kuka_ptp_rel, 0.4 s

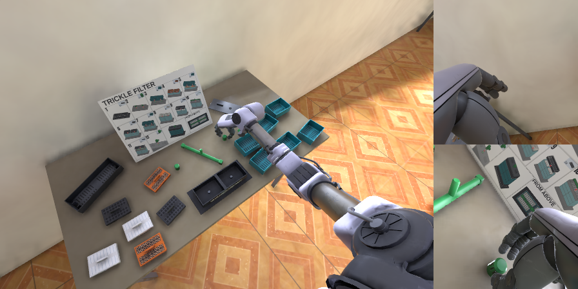R joints 20 30 72 47 -62 -33, 559 -468 810, 0 0 -100, 94 33 0, 28, tips 15 26 124, 23 70 125, 5 70 125, -11 40 65, -27 37 59. L joints 9 26 129 0 -86 23, 502 409 1070, 29 21 -93, -91 -25 -34, 96, tips 15 12 123, 26 -105 124, 5 -106 125, -16 -106 122, -40 -102 103. Torso joints 477. Base. Head -46 57. Camera 208 -50 1577, 38 -39 -84, -72 -70 0

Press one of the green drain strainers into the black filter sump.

R: PTP_REL {A1 0.55, A2 -0.27, A3 -1.39, A4 0.38, A5 0.10, A6 -0.71}
R: GRIP(31.8)
L: PTP_REL {A1 0.01, A2 0.05, A3 -0.01, A4 0.03, A5 0.01, A6 0.02}
